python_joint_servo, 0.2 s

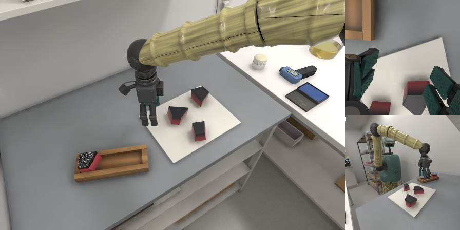R joints 143 5 32 93 -26 -59 -28, 753 2 979, 0 0 -100, 91 -41 0, 80. Torso joints 482. Camera 247 110 1568, 60 -22 -76, -37 -93 -2
arm.servo_j([2.499, 0.096, 0.558, 1.626, -0.454, -1.034, -0.487])
arm.gripper.move(0.080)
torso.move(0.482)

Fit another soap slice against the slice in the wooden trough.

arm.servo_j([2.497, 0.144, 0.510, 1.638, -0.484, -1.024, -0.491])
